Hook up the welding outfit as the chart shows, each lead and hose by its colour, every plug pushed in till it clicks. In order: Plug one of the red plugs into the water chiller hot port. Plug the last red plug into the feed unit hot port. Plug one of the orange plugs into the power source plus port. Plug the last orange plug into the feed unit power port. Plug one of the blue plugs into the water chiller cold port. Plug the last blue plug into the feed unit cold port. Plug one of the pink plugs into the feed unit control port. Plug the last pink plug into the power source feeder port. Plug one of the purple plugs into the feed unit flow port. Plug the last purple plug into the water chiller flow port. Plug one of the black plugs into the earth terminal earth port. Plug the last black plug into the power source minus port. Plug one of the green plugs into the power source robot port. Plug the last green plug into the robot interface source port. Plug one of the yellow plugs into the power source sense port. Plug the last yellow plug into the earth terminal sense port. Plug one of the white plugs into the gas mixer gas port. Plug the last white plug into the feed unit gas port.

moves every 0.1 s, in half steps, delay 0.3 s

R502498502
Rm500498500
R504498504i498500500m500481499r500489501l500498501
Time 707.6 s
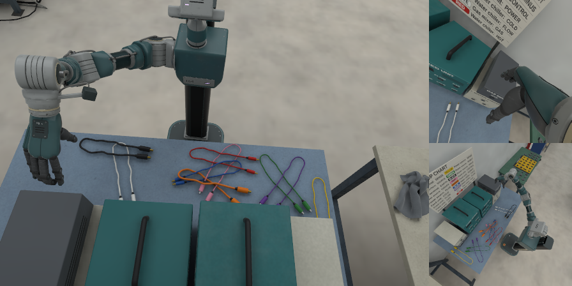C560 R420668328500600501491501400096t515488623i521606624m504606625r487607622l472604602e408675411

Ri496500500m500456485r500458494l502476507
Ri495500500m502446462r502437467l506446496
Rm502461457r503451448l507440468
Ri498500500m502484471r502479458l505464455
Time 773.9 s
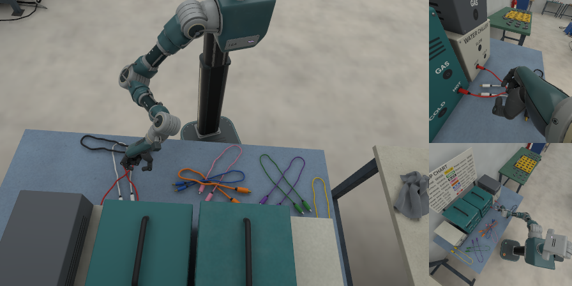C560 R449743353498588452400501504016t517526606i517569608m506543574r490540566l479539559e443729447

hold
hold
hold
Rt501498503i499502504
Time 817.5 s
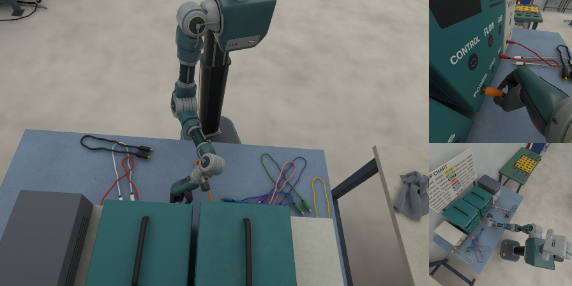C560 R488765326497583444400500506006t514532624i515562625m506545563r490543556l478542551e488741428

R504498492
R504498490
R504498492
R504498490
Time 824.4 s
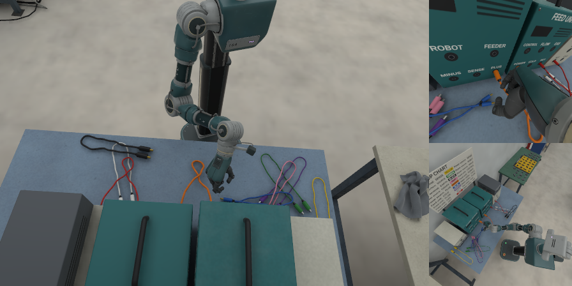C560 R533749341530592476439500421011t517527606i518561607m506543573r490540565l479539559e483741429

R558506481502464506500
R558510483502464506500
R552526485502470506500
R546544487500480504500
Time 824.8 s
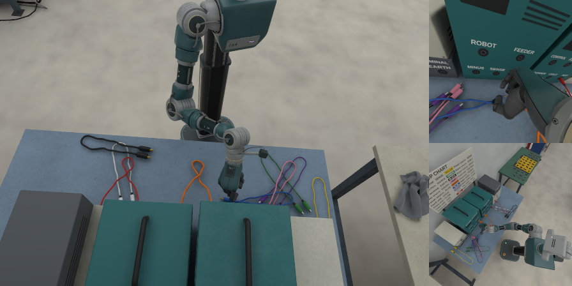C560 R545751337530594488463500407009t517530607i518563608m506543574r490540566l479539560e485737422

R536556492500488502500
R526556496e508502504
R514536500
R504512502
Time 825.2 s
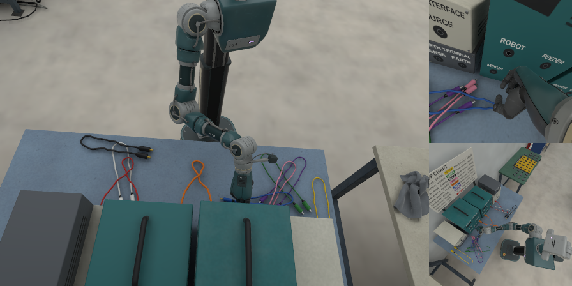C560 R555759334529596494479500402008t517530607i518563608m506543574r490540566l479539560e489736419

hold
hold
R504512502
R508524502
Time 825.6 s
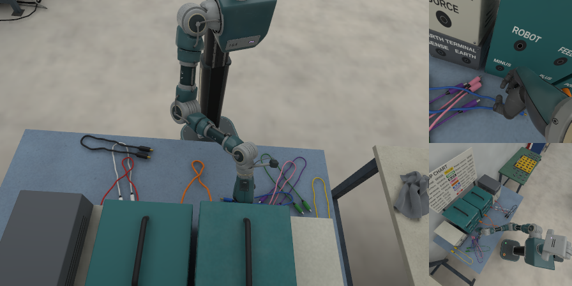C560 R556764334529596494479500402008t517530607i518563608m506543574r490540566l479539560e490736419

R512536504
R514540504
R514544504
R512540504
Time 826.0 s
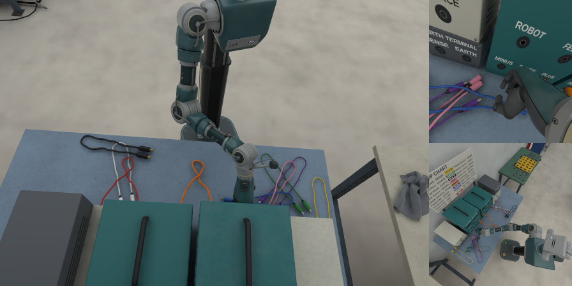C560 R558769334529596494479500402008t517530607i518563608m506543574r490540566l479539560e491737420

R512532504e504500498
R508526502e498496492
R506518500e494494488
R506514500e496494490
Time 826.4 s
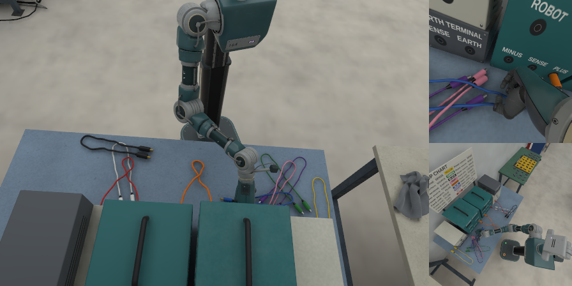C560 R560777335529596494479500402008t517530607i518563608m506543574r490540566l479539560e493738422

Re498496494
hold
hold
Rt500502500i500497500
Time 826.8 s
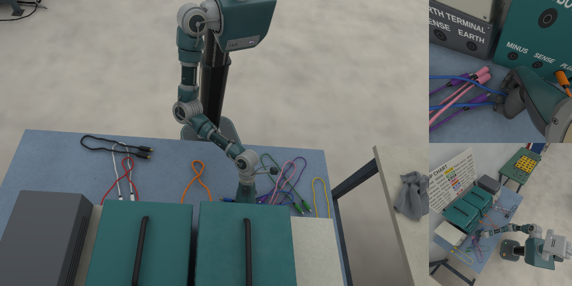C560 R561781334529596494479500402008t517530607i518563608m506543574r490540566l479539560e492737420

Rt500505500i500495500
Ri500495500
R500500502i501495500
Ri501495500
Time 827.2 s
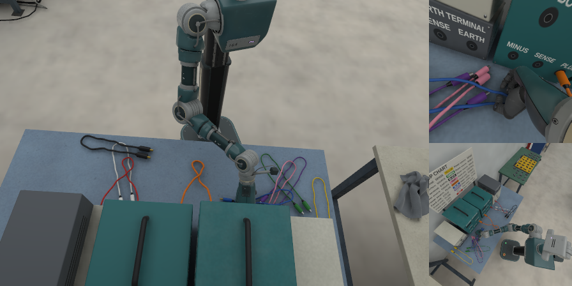C560 R561781334529596494479500402005t517532607i518561608m506543574r490540566l479539560e492737420

R500500502500502500500t500502500i501495500
Rt500503500i500495500
Rt500504500i500495499
Rt500504499i500495498
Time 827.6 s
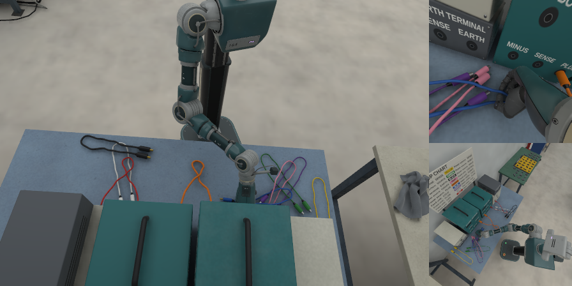C560 R561781334529596494479500402000t517535607i519555608m506544574r490540566l479539560e492737420

Rt500505499i501495498
Rt500503498i500497498r500500499
Rt501507496i502494496m500500498r500500497l500501498
Rt501510494i502490494m500500497l501500497
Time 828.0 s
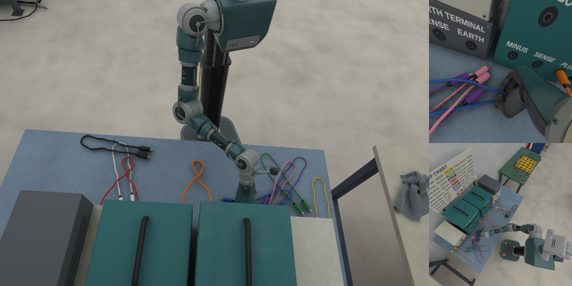C560 R561781334529596494478500402000t517536607i519552608m506543574r490540566l479539560e492737420

Rt501511494i502490494m500500497r500500497l501500497
Rm500500497r500500497l501500497
Rm500500497r500500497
Rm500500497r500500497l500500498
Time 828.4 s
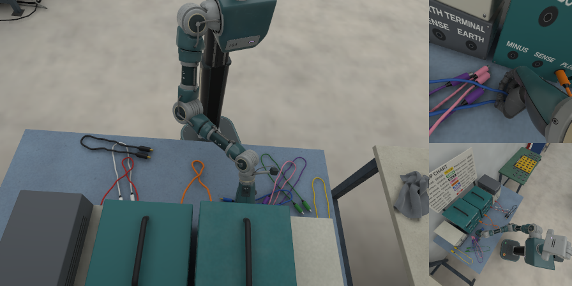C560 R561781334529596494478500402000t518537606i520551608m506544571r490540563l479539557e492737420

Rm500500497r500500497l500500498
Rm500500497l500501498
R502496502m500500497r499501497l500501498
R502488506m500500497
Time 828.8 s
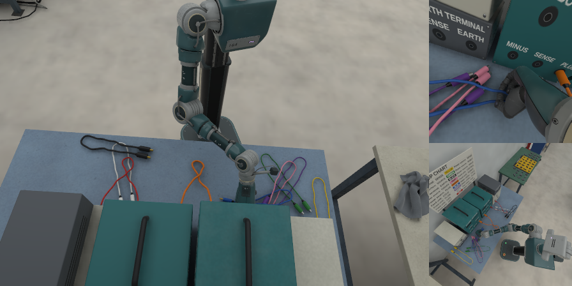C560 R561781334529596494478500402000t518537606i519551608m507544568r491540560l479539554e492737420

R502478510l500501499
R502474518m500501498r500501499l500501499
R504474526
R508480540r500502499
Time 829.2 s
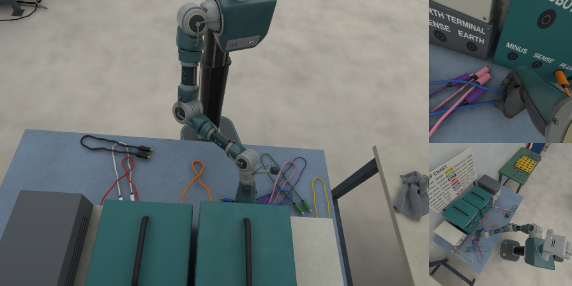C560 R561779335529596494478500402000t518537606i519551608m507544564r490541557l479541552e492737420

R511488552
R513496560
R513498562e490512528
R511500564
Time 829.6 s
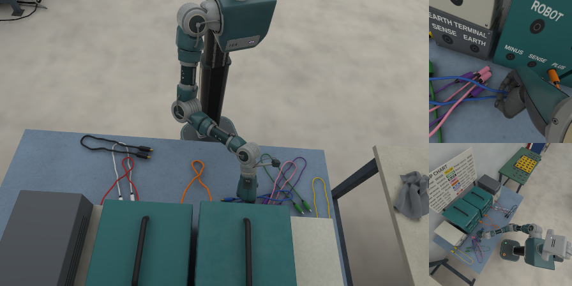C560 R562774342529596494478500402000t518537606i519551607m507545563r490543556l478541551e490739424

R507502564t501508496i502492495
R505504564
R503506564
R501508564
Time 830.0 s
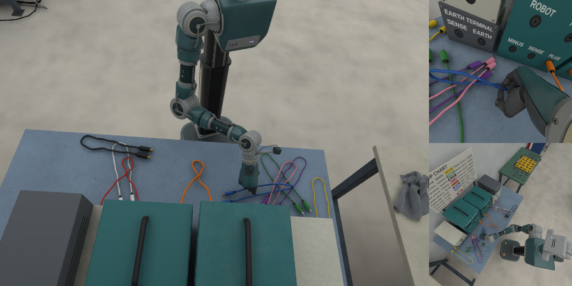C560 R564774355529595493478500402000t517540605i520549607m507545563r490543556l478541551e488742431

R499508562
R497512554e480506530
R497518546
R498520532
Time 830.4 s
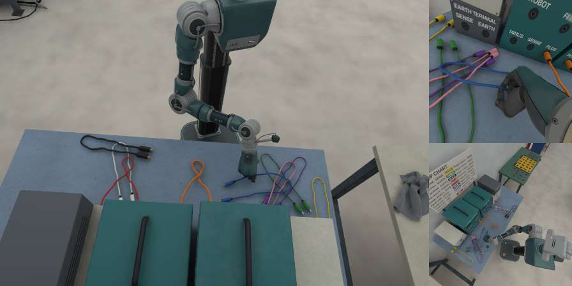C560 R564776368529595493478500402000t517540605i519549607m507545563r490543556l478541551e486745440

R500518522
R500510512
hold
hold
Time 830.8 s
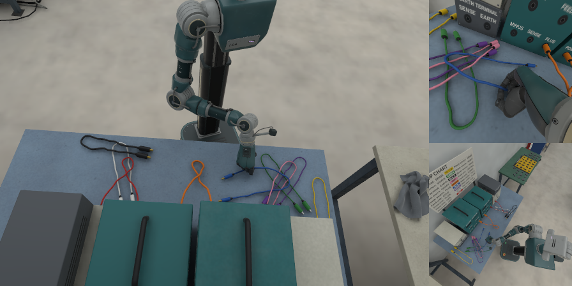C560 R564779375529595493478500402000t517540605i519549607m507545563r490543556l478541551e483746444

hold
hold
hold
hold
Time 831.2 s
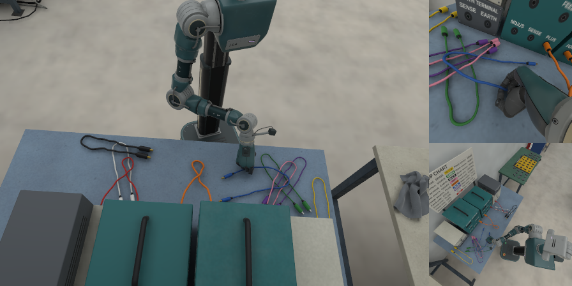C560 R564780376529595494478500402000t517540605i519549607m507545563r490543556l478541551e483746445

Rt501504498i501497496m500500502r500499502l500500501
Rt500493502i499510500m500499507r500497503l501497503
Rt500486502i498519500m500500507r500498508l501497506
Rt499485502i497520500m499499509r500499505l500499506
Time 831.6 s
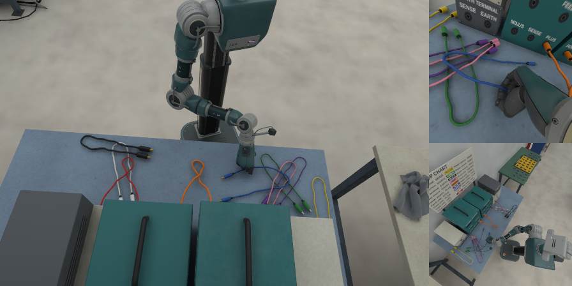C560 R564780376529596494478500402000t517540605i519549607m507545563r490543556l478541551e483746445

Rt500489502i498516500m499500507r500500503
Rt500495500i499510500m500500506r500500502l500500503
Rt500498499i499505499m500500503r500500502
R502498502r500500502
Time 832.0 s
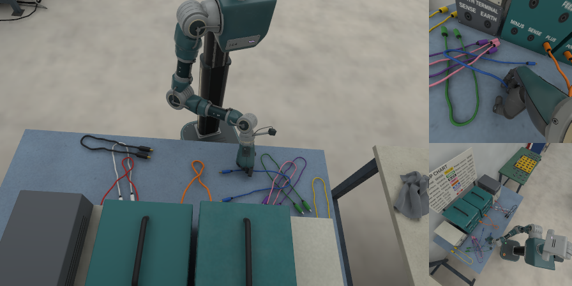C560 R564780376529596494478500402015t517527607i517569608m506544573r490540563l478539558e483746445

R498488502i500499499r500500502
R494474504i500498500m500499499r500500501
R488458506498502498500i500497500
R486448508498506498500i500497500m500499498
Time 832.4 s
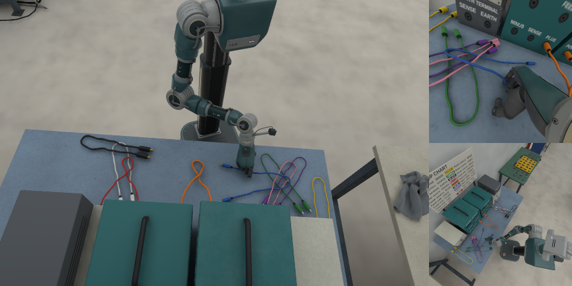C560 R564780376529596494478500402022t517523606i516576607m506544577r490540565l478539560e483746445

R484440508498516496500
R484436508498524494500i500498500e516504504
R484432508498530492500m500500499e518504498
R482432508496534492500i500498499e512498482
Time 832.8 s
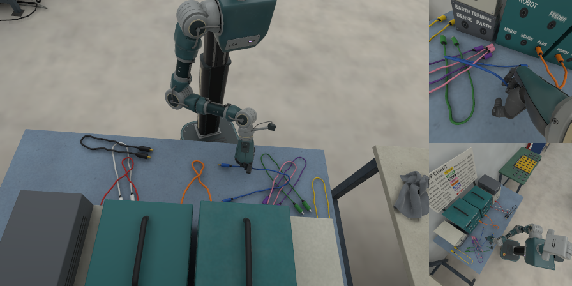C560 R560769377530595491473499404019t517523606i517572608m506543575r490540566l478539560e482746445

R484440508496530492500m500501499e514498480
R488450506496524494500e518500490
R494470504498516496500e518500496
hold
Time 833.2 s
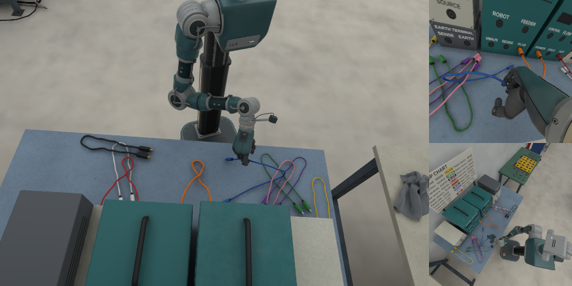C560 R557756377533593483454500411018t517523606i517570607m506543574r490540566l478539560e485746444

hold
Rm501500501
Ri500501500
hold
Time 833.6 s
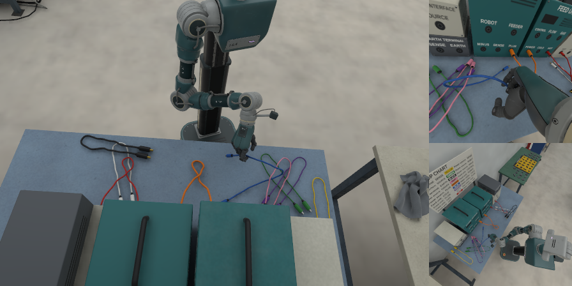C560 R556751378533592479446500416019t517523606i517570607m506544574r490540566l478539560e487746443

hold
Rm499499500
hold
Ri500499500
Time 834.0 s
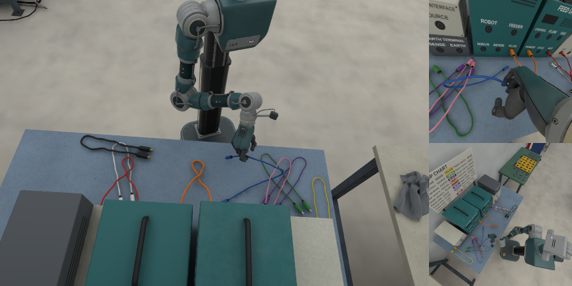C560 R556751378533592479446500416019t517523606i517571608m507544574r490540566l478539560e487746443

hold
hold
hold
hold
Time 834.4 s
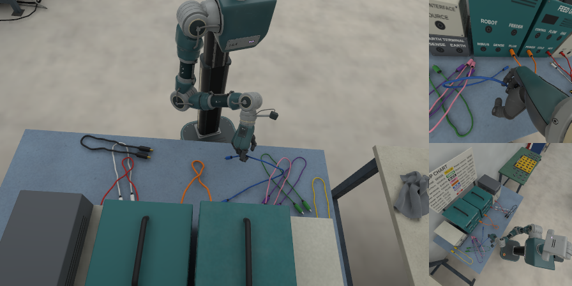C560 R556751378533592479446500416019t517523606i517570608m506543574r490540566l478539560e487746443

Rm500501500
hold
hold
hold
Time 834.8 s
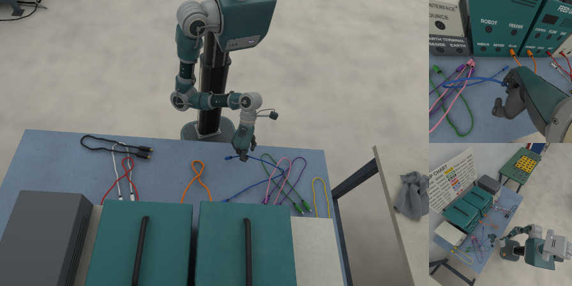C560 R556751378533592479446500416019t517523606i517570608m506543574r490540566l478539560e487746443

hold
Ri500501500
hold
Rm501499500
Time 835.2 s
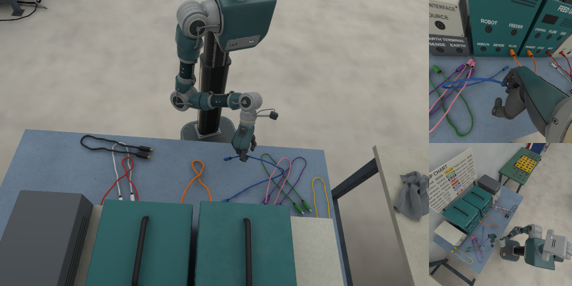C560 R556751378533592479446500416019t517523606i517570608m506544574r490540566l478539560e487746443

hold
Ri500500499
hold
Ri500499499
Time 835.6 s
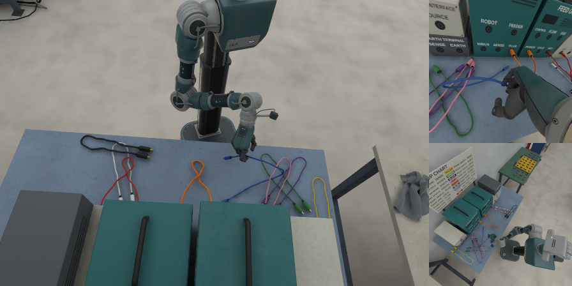C560 R556751378533592479446500416019t517523606i517571608m507543574r490540566l478539560e487746443

Rm499500500
hold
hold
hold
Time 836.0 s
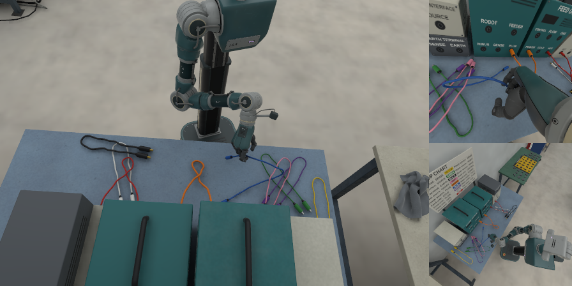C560 R556751378533592479446500416019t517523606i517571607m507543574r490540566l478539560e487746443

hold
Rm500501501
hold
hold
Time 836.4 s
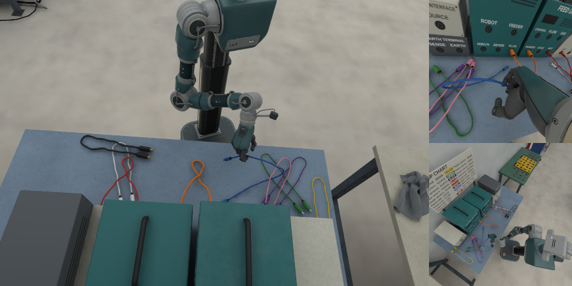C560 R556751378533592479446500416019t517523606i517570607m506543574r490540566l478539560e487746443

hold
hold
Ri500499500m500500499
hold
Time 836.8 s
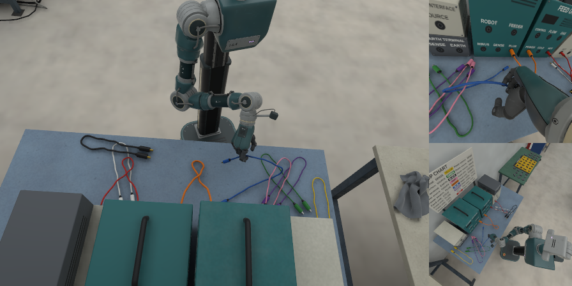C560 R556751378533592479446500416019t517523606i517571607m506544575r490540566l478539560e487746443

hold
hold
hold
Rm501499500
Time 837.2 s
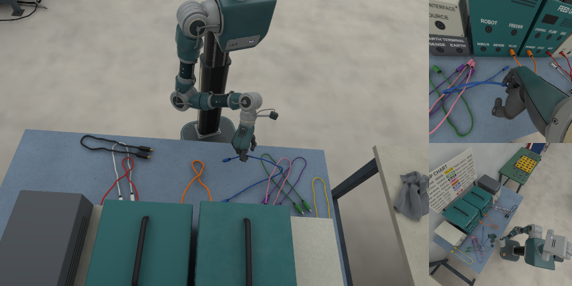C560 R556751378533592479446500416019t517523606i517570608m506544574r490540566l478539560e487746443

hold
Ri499500500
hold
Rm499500501
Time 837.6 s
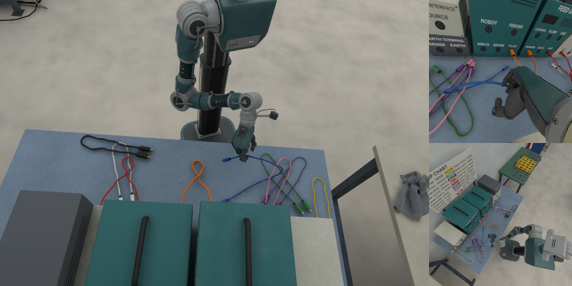C560 R556751378533592479446500416019t517523606i517570608m507543574r490540566l478539560e487746443

Ri500500499
hold
hold
hold
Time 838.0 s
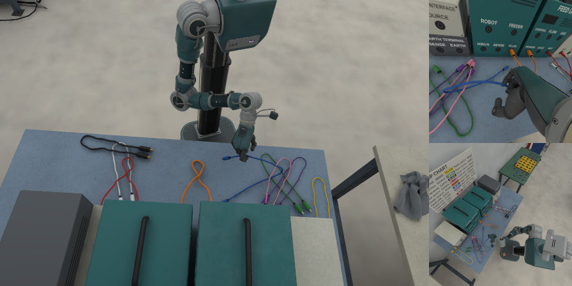C560 R556751378533592479446500416019t517523606i517570608m506543575r490540566l478539560e487746443

hold
Rm500501500
hold
Rm500500499
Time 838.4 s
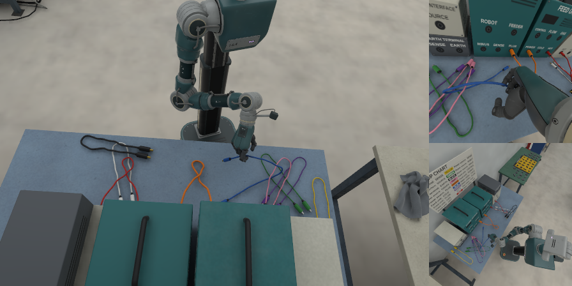C560 R556751378533592479446500416019t517523606i517570607m506543575r490540566l478539560e487746443

hold
hold
hold
hold
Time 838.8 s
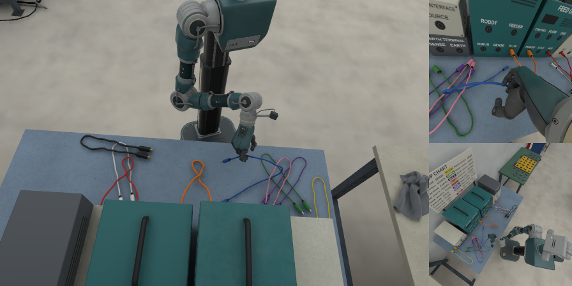C560 R556751378533592479446500416019t517523606i517571608m506544574r490540566l478539560e487746443

hold
hold
hold
Rm501500500
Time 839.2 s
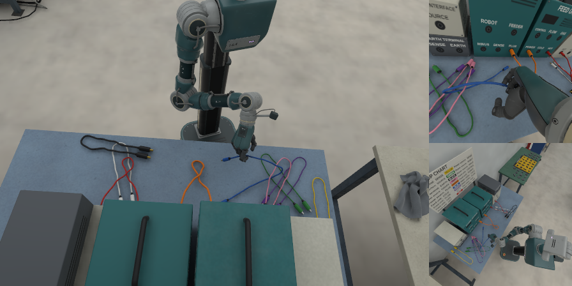C560 R556751378533592479446500416019t517523606i517571607m506544574r490540566l478539560e487746443

hold
Rm500500501
hold
hold
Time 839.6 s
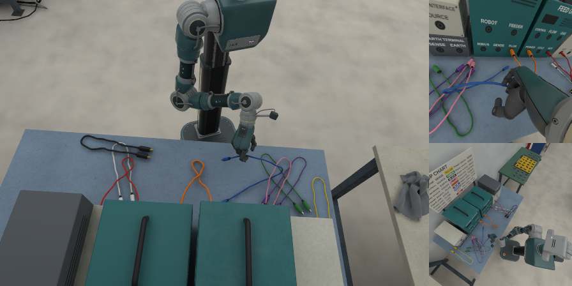C560 R556751378533592479446500416019t517523606i517571607m507543574r490540566l478539560e487746443

Ri499500500
hold
hold
hold
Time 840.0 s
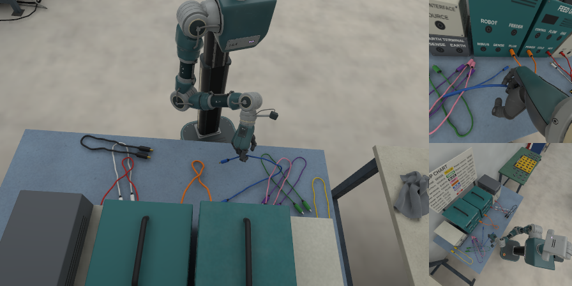C560 R556751378533592479446500416019t517523606i517571608m506543575r490540566l478539560e487746443

hold
Ri500499500
Rm500500499
hold
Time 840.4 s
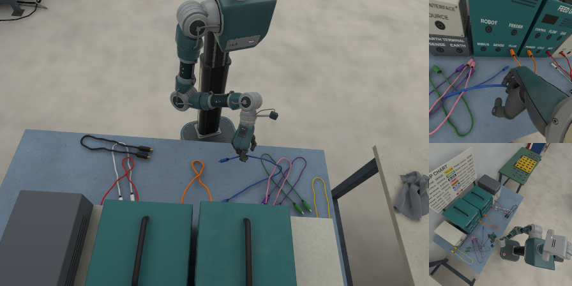C560 R556751378533592479446500416019t517523606i517571608m506544575r490540566l478539560e487746443

R502500498500498502500
R506506482500496502500
R508512466502496502500
R511516452502494502500
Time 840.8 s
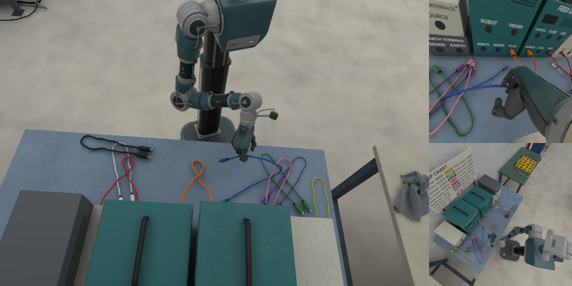C560 R556751377533592479447500415019t517523606i517570608m506544574r490540566l478539560e487746443

R513516446502492504500i500500499
R513520444502492504500
R513522448500492504500
R508524460500492502500e496490474
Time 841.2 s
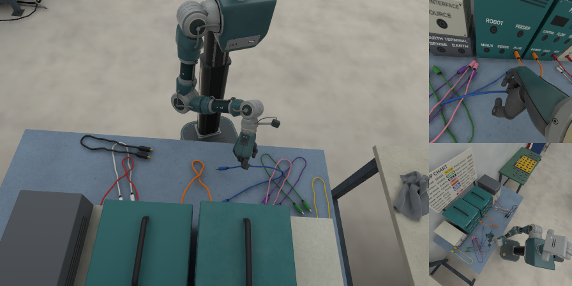C560 R558755368532593482450500413019t517523606i517570608m506544574r490540566l478539560e489745437

R506526480500492502500
R502530502500492500500
R500534520500494500500
R498532530500494500500
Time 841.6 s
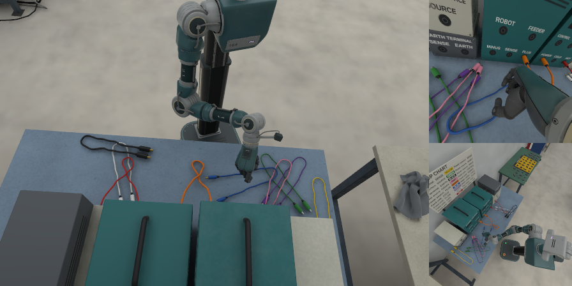C560 R559760359531594485456500410019t517523606i517570607m506544574r490540566l478539560e489743432

R498526536500494500500
R496518540
R495512546498496500500
R497510548e478504526
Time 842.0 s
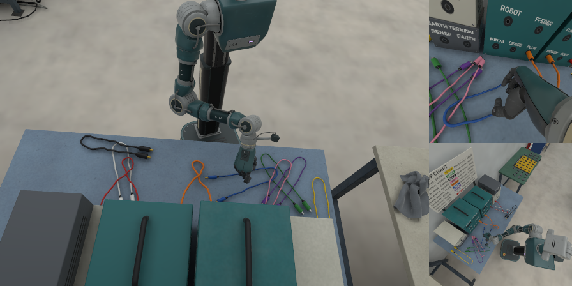C560 R559767364532594486460500408019t517523606i517570607m506544574r490540566l478539560e486744437

R497510548500496500500
R495510546
R495510544500496500500
R498508538
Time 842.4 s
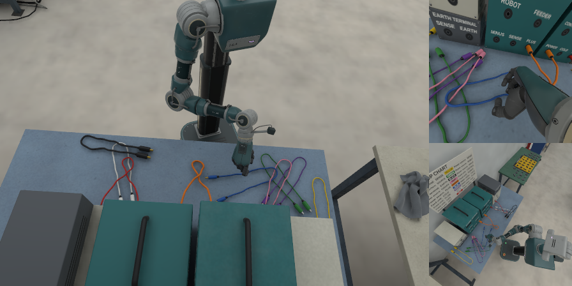C560 R558769374532594487462500407019t517523606i517570607m506544574r490540566l478539560e481745443

R498506528
R500502516
hold
hold
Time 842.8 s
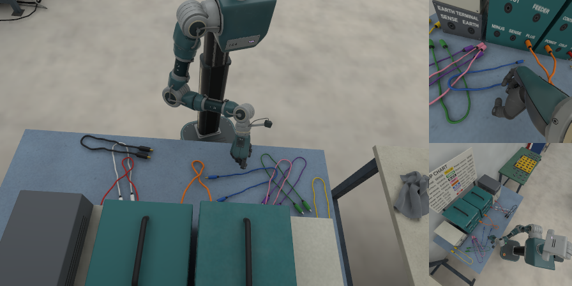C560 R557771381532594487464500407019t517523606i517570607m506544574r490540566l478539560e479746448

hold
Rt501499503i500503505m500500503
Rt501491512i499512514m499503519r500499509l501499503
Rt501479517i501525517m498516538r498507535l501499520
Rt501470513i503526511m498548545r495538553l498518543
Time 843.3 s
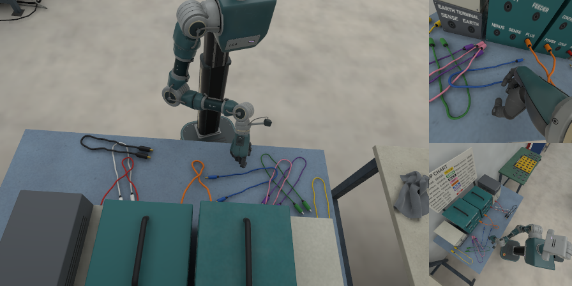C560 R557771382532594487464500407019t517523606i517570607m506544574r490540566l478539560e478746449

Rt500475504i505519502m499558529r495562542l493554541
Rt497486499i504509499r499551518l491562519
Rm500520500r502529501l495543498
Rr502513498l499518494
